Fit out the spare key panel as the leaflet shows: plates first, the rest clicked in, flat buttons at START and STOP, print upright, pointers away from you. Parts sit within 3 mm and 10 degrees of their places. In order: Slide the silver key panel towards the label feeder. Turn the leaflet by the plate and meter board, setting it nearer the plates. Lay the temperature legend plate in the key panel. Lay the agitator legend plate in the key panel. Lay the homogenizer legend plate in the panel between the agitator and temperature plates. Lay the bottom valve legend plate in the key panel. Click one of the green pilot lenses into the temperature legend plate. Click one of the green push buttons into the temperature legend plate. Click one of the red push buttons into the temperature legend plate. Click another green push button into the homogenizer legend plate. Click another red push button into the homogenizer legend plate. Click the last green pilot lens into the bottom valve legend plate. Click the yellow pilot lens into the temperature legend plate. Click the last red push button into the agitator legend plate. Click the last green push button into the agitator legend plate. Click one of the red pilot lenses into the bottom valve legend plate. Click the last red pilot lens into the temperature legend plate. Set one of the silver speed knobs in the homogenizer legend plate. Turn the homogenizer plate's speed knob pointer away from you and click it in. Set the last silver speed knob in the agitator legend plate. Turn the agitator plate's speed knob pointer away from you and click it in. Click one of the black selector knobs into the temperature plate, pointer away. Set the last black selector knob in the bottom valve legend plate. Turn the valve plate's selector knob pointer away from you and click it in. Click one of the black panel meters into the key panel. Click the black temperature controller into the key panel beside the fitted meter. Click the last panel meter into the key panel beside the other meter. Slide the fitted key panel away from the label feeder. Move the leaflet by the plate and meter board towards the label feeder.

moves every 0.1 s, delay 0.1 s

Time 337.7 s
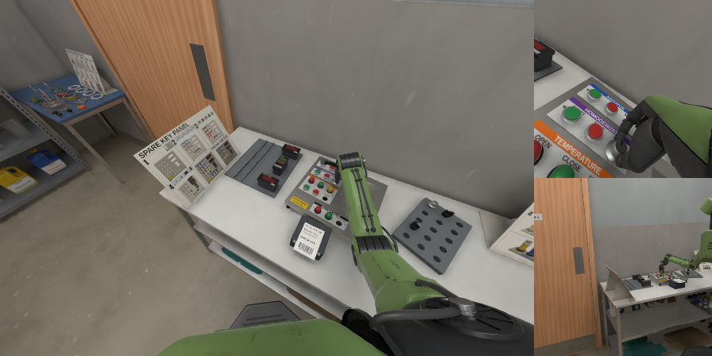C550 R581654380500600500553500585007t508531624i522560625m507545571r490541564e569618285

Rt499497500i501503500
Rt498496500i502504500
Rt497498500i504502500
Rt494501500i505499500
Rt493504500i506496500
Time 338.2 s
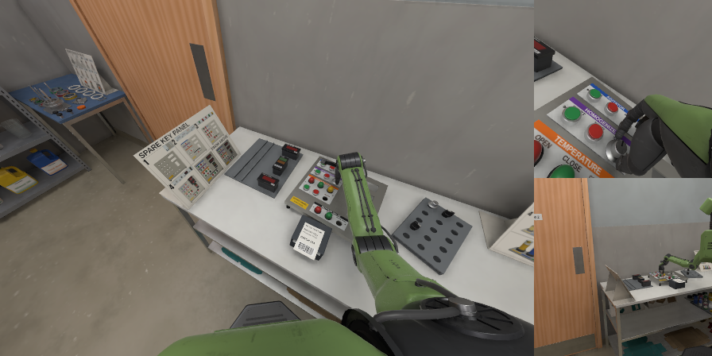C550 R581654380500600500553500585012t505527625i525564626m507545571r490541564e569618285

Rt494505500i506495500
Rt498506500i502495500
Rt504507500i498493499
Rt507509499i494491498
Rt509506499
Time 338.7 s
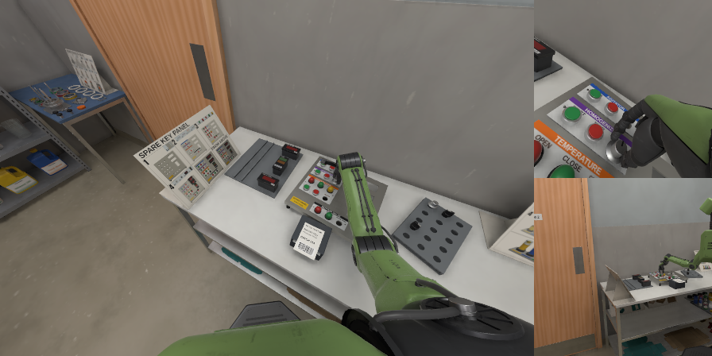C550 R581654380500600500553500585000t502535625i528556625m507545571r490541564e569618285

hold
hold
Ri497494498
hold
hold
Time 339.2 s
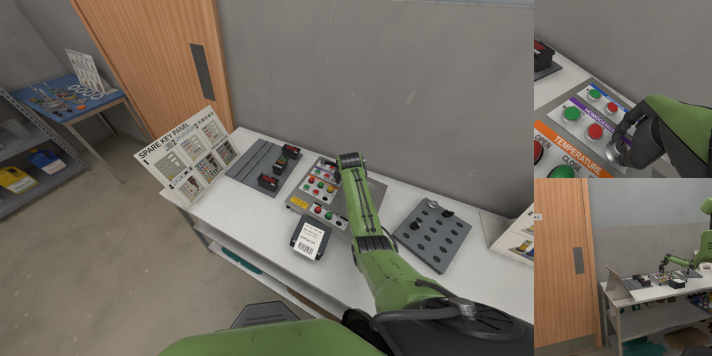C550 R581654380500600500553500585002t504534624i527557626m507545571r490541564e569618285

hold
Ri498494498
hold
Rt504508499i497493497
Rt502505499i499496498
Rt498500500i502501499
Rt496498500i504503500
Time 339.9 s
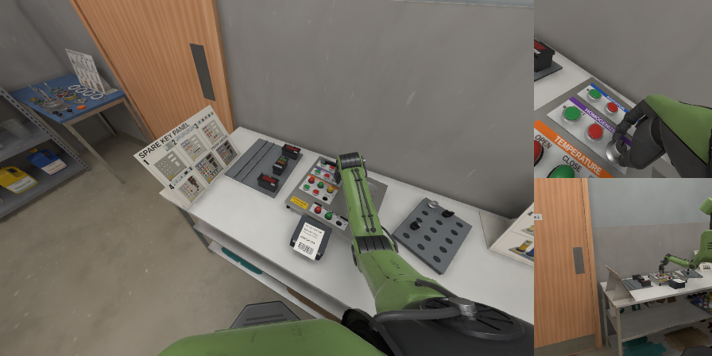C550 R581654380500600500553500585002t503534624i527557625m507545571r490541564e569618285

Rt498496500i501504500
Rt504494500i496506500
Rt510493500i490506500
Rt513494500i488505500
Rt499501500i501500500
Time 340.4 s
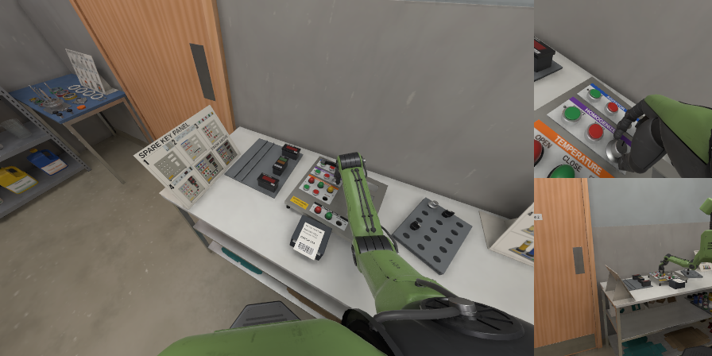C550 R581654380500600500553500585013t508527625i522565625m507545571r490541564e569618285

Rt502500500i498502500m500499502r500499501
Rt504500500i497502500m500499503r500499502
Rt507500500i494502500
Rt504498500i497502500
Ri498502500
